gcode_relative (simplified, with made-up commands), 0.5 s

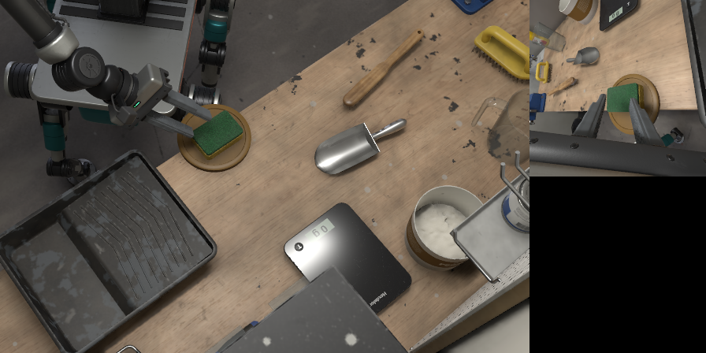R 426 260 101, -9 72 -68, 41 -60 -69, 44. Camera 1081 388 1367, -40 2 -92, -11 99 7

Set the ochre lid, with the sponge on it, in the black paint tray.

G91 G1 X-12.8 Y-43.4 Z-16.6 A17.5 B9.9 C-4.7 S44.4
